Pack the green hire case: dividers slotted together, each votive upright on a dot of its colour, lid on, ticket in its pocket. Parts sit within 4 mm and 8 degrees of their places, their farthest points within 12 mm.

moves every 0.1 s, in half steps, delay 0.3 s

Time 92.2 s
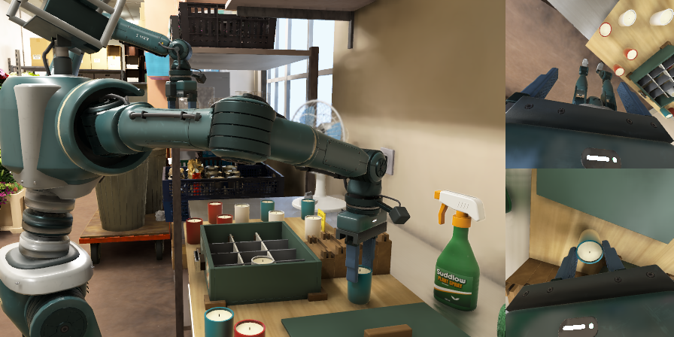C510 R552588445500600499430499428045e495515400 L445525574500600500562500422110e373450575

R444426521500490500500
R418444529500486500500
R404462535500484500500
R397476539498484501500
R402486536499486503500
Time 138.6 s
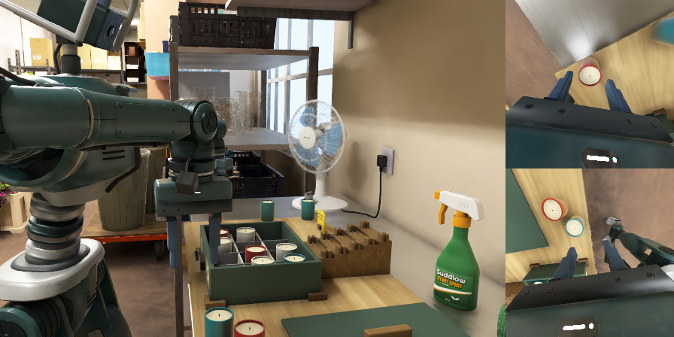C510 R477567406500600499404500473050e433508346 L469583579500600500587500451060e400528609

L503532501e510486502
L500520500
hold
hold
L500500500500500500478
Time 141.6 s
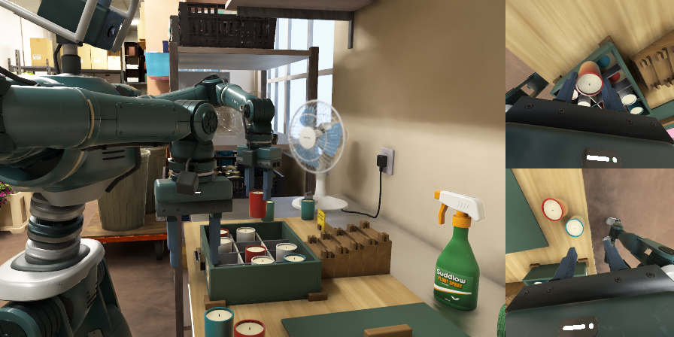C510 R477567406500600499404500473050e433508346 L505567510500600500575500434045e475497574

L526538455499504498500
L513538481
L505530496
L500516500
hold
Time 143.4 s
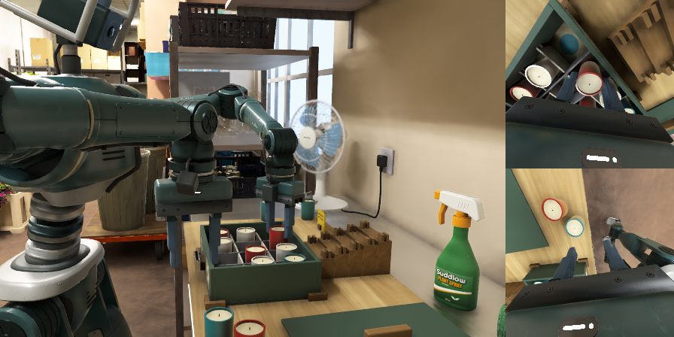C510 R477567406500600499404500473050e433508346 L515585492500600501571500430045e485507557

L500502500500500500500
hold
L500498500
L500486500
L501472502
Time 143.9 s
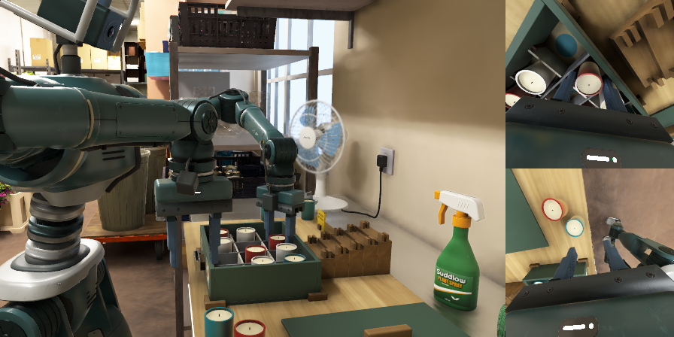C510 R477567406500600499404500473050e433508346 L515589492500600500571500430050e485509557

L499452507
L498442521500496500510
L497454552500492500500e475468547
L494478584500486500500
L494494602500484500500
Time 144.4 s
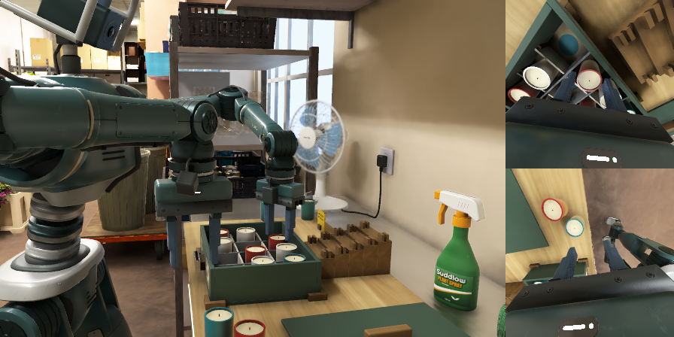C510 R477567406500600499404500473050e433508346 L515583493500600500571500430050e485507558

L494502608501484502500
L494504608501484502500
L494504606500482500500
L494504606500482500500e443504563
L494504608502484499500
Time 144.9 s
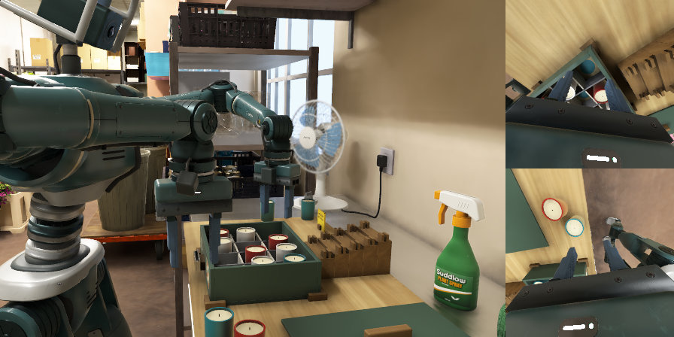C510 R477567406500600499404500473050e433508346 L514577516500600500580500440060e473504579

L496504607502484499500
L494504606501484502500
L494504606501482502500
L494504608500482500500
L494504608502484499500e448508530
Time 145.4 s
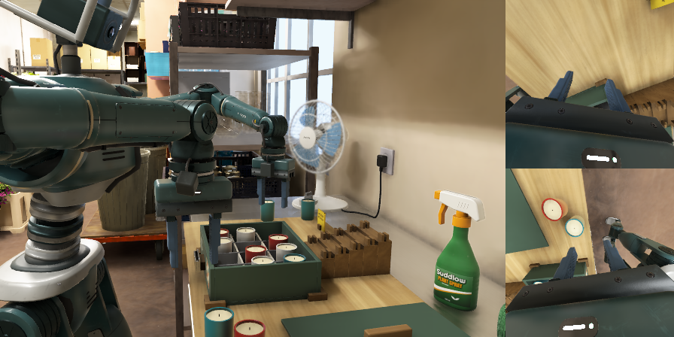C510 R477567406500600499404500473050e433508346 L513579544500600500588500453060e457506595

L495504605500484500500
L494504597500484500500
L495504590500484500500
L497506574502488499500
L496510554503492501500
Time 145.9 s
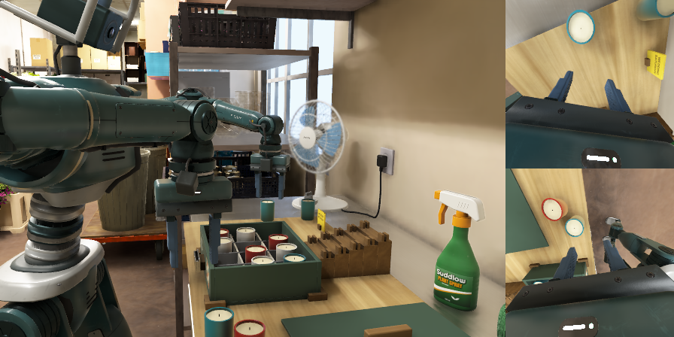C510 R477567406500600499404500473050e433508346 L512579572500600499594500467060e444510603

L498516529
L500520509500498500500
L500514500
L500506500
hold
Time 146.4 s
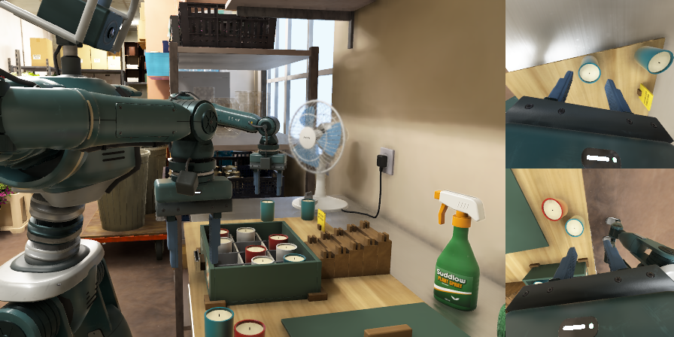C510 R477567406500600499404500473050e433508346 L511582587500600500597500475060e440512605

hold
hold
L500514500
L500528500
L500534500
L500532500
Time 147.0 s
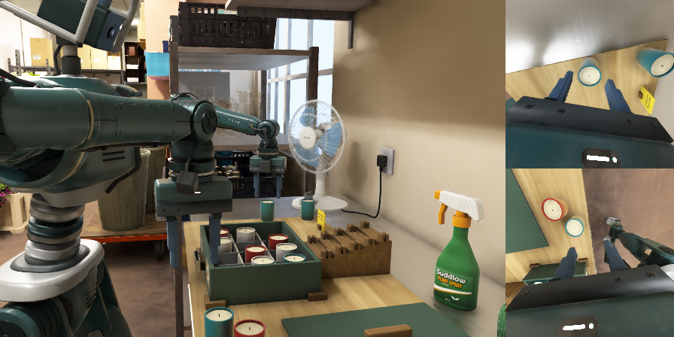C510 R477567406500600499404500473050e433508346 L511584587500600500597500475060e440512605

L500520500
hold
hold
L502500499500500500478
hold
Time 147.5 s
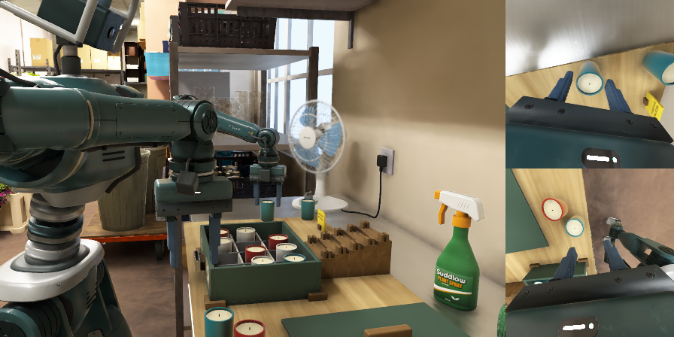C510 R477567406500600499404500473050e433508346 L511591587500600500597500475060e441514605

L500500500
hold
hold
hold
L500496500
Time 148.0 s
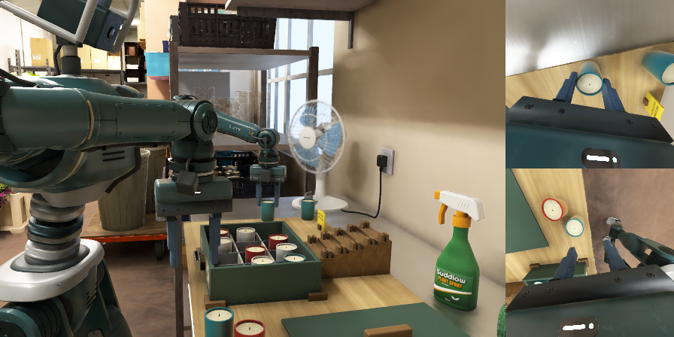C510 R477567406500600499404500473050e433508346 L511591587500600500597500475045e442514605

L500484500500500500504
L501470497
L497452484e492480502
L496440467e494478501
L492438440
L490450416
L489464399
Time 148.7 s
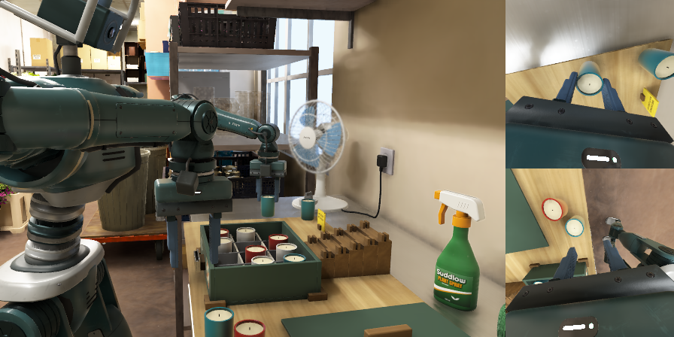C510 R477567406500600499404500473050e433508346 L511585586500600500597500475045e441512605

L488476393
L488482391
L487486389e547474472
L487486389
L488486391
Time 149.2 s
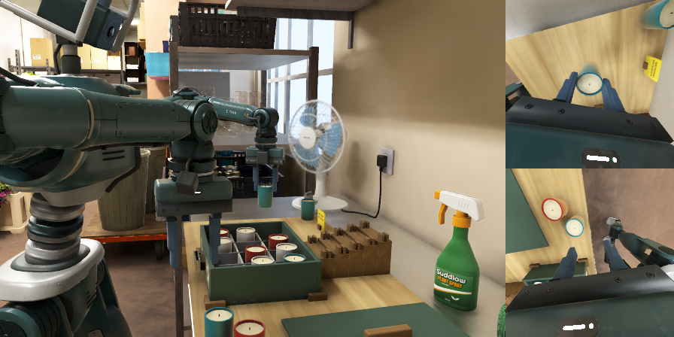C510 R477567406500600499404500473050e433508346 L508573561500600500597500475045e447507602

L488486391
L488486391
L487486389e560472439
L487486389
L487486389
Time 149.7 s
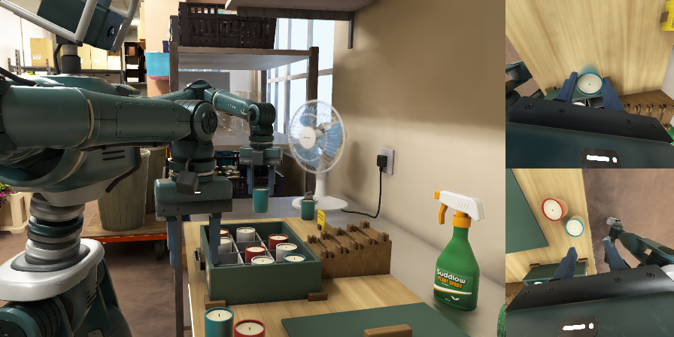C510 R477567406500600499404500473050e433508346 L504570536500600500597500475045e458502593

L488490391
L488498393
L489508399e546492417
L491526423e535500431
L495538450
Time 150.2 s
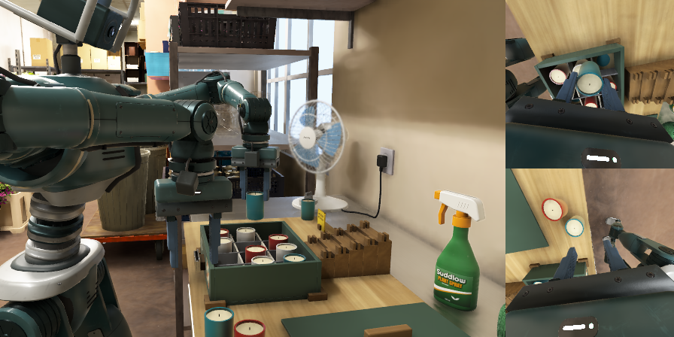C510 R477567406500600499404500473050e433508346 L500566507500600500597500475045e474496575

L497538475
L500530491
L500518500
hold
hold
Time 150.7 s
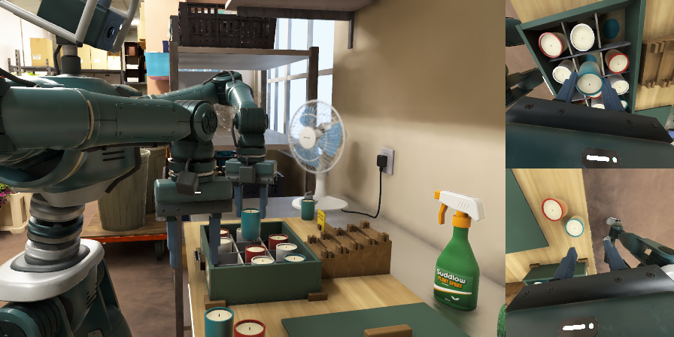C510 R477567406500600499404500473050e433508346 L498573489500600500597500475045e482497559

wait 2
L500510500
L500522500
L498536501
L500544500
L500544500
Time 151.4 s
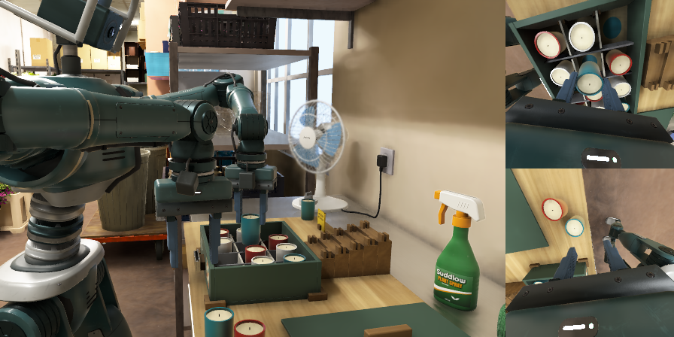C510 R477567406500600499404500473050e433508346 L498577489500600500597500475045e483500559

L500538500
L500526500
L500518500500500500510
L500508500500500500506
hold
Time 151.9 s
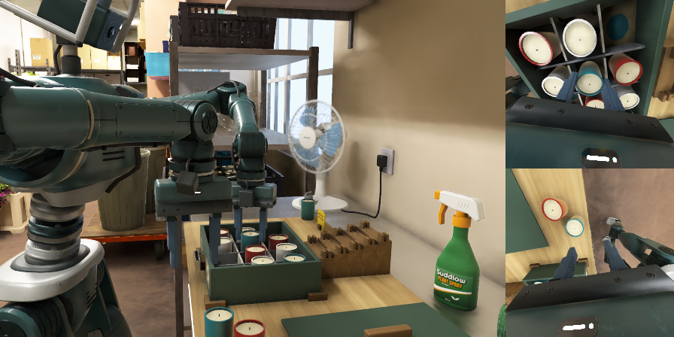C510 R477567406500600499404500473050e433508346 L498587489500600500597500475045e484505557

hold
L500498500
L501486502
L502472504
L507460515
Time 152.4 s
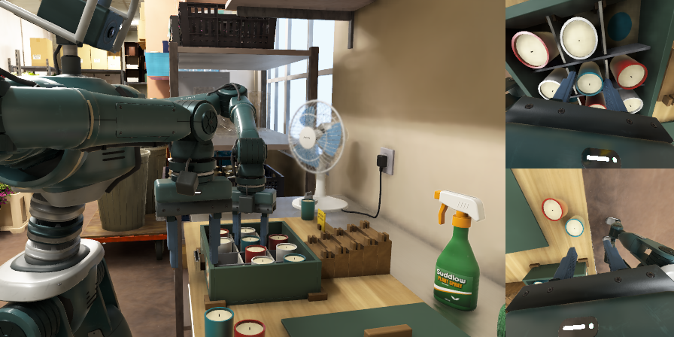C510 R477567406500600499404500473050e433508346 L498589489500600500597500475051e485506557

L513458534500498500510
L526472563e474480549
L537488586500496500500e468492561
L543498599500494500500
L545500603
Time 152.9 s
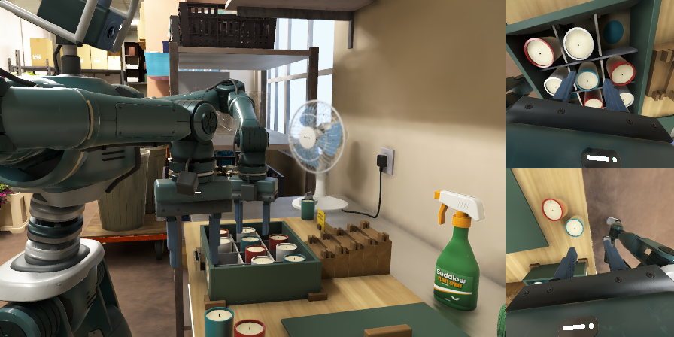C510 R477567406500600499404500473050e433508346 L500581494500600500597500476059e481501564

L545500603502496499500
L542500602503494501500
L542500602501494502500
L544500601500494500500e468506536
L544500601e472504530
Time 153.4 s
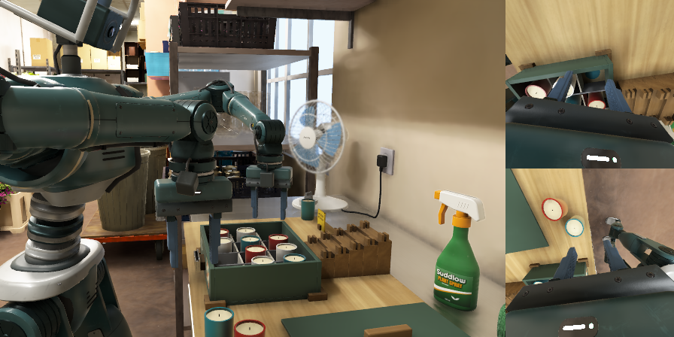C510 R477567406500600499404500473050e433508346 L511580517500600500598500479061e473503578

L544498601502496499500e478504523
L542500602502494499500
L544500601500494500500
L544500601500496500500
L544500601500496500500
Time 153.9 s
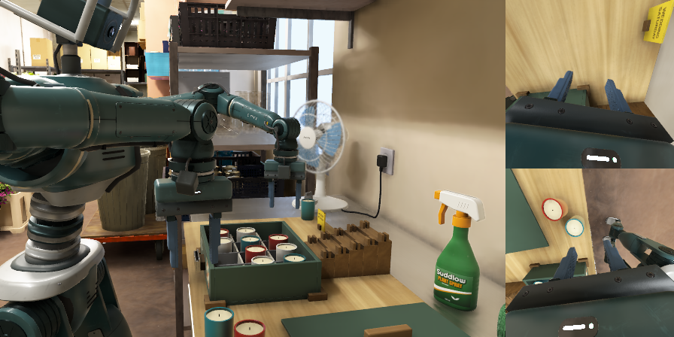C510 R477567406500600499404500473050e433508346 L524580546500600500599501484061e465506589

L544500601502494499500
L543500599502494499500
L541500594
L537502586499496498500
L532504571
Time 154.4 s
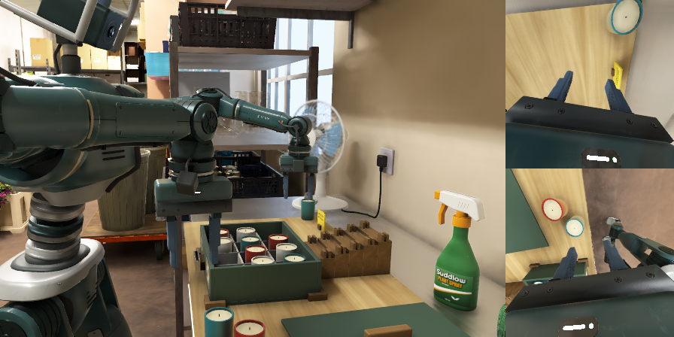C510 R477567406500600499404500473050e433508346 L535580570499600500599501489061e464509590

L525508555502498499500
L514514531
L505518511502498499500
L501514502
hold
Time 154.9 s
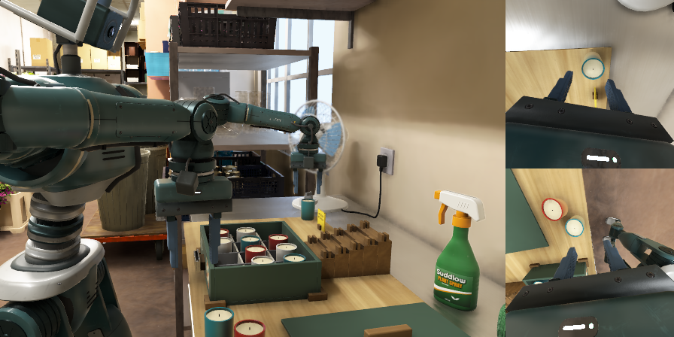C510 R477567406500600499404500473050e433508346 L544581591500600500600501491061e470514584

hold
hold
L500500500
hold
hold
L500514500
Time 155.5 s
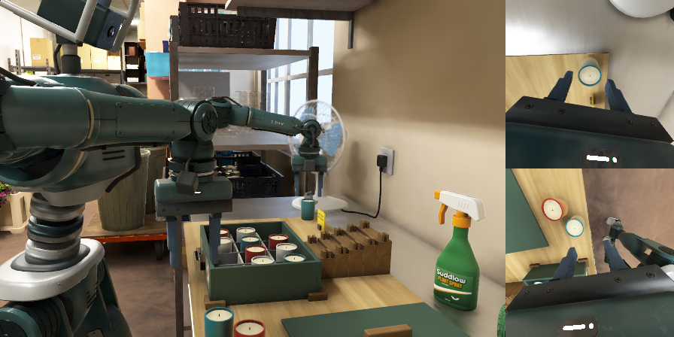C510 R477567406500600499404500473050e433508346 L544583592500600501600500492061e471515583

L500528500
L500536500
L502532499
L500520500
L500508500
hold
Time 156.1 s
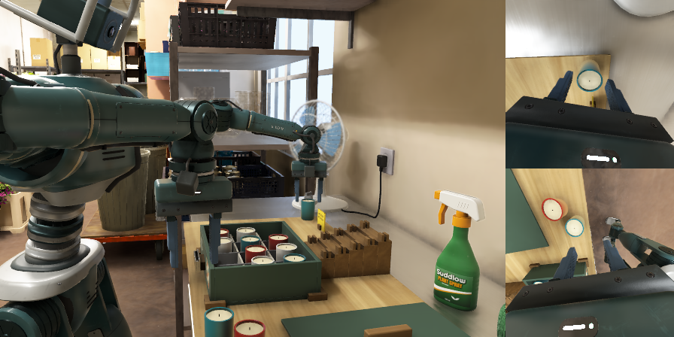C510 R477567406500600499404500473050e433508346 L544590592500600501600500492061e472518582

L500500500500500500478
hold
hold
hold
hold
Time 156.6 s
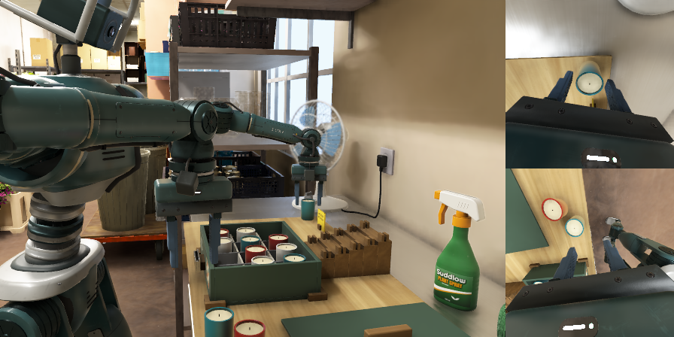C510 R477567406500600499404500473050e433508346 L545591592500600501600500492051e472519582

hold
L500498500500500500493
L498488496
L495476489500502500500
L487470466500506500500e482466517
L477470440498512501500
L469470417498514501500
